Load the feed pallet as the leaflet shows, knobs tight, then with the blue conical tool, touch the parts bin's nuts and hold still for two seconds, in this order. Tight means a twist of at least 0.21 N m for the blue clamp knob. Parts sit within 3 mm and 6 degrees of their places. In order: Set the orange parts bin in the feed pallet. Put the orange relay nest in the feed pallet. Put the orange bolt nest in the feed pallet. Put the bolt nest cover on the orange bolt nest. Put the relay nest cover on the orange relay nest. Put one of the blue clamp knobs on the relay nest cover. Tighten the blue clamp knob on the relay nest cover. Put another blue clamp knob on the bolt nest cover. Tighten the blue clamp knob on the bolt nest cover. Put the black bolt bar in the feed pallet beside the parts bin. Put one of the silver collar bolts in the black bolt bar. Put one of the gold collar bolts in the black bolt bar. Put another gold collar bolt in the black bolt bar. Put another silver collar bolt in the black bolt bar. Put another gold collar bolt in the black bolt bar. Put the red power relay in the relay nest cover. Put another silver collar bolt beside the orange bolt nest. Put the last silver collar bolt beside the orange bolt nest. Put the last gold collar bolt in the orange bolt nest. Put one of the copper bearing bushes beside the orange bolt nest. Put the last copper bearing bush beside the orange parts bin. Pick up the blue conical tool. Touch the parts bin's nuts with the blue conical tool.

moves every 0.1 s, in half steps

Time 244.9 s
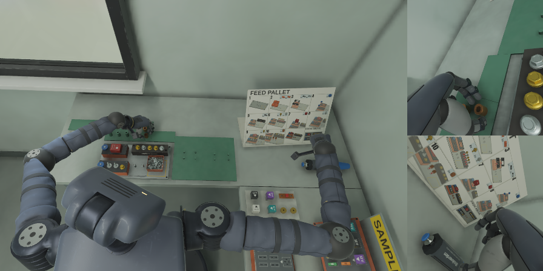C557 R639729382548588500500500600044t515506624i515587625m506544574r490540566l479539559e600674281 L443761419501600500429500429027t515474625i524432625m506432625r490460566l479461560e368701347

L500508500t500494500i500504500m500505500
L500504500t500495500i500505500m500505500
L500502500t500495500m500505500
Lt500495500i499505500m500505500
Lt500499500i499505500m500506500
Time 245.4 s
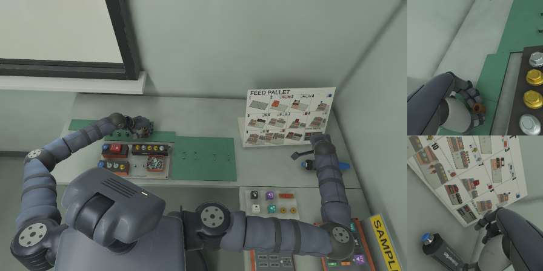C557 R639729382548588500500500600044t515506624i515587625m506544574r490540566l479539559e600674281 L443762419500600500429500429014t515468625i524438625m506439626r490460566l479461560e369702347

Li500505500m500500499
Lt500493498i500501499m500502498
Lt501486496i499501499m500504498r500500498l500500498
Lt502484495i499503498m500506498r500500497l501500497
L500488500t501489497r500500497
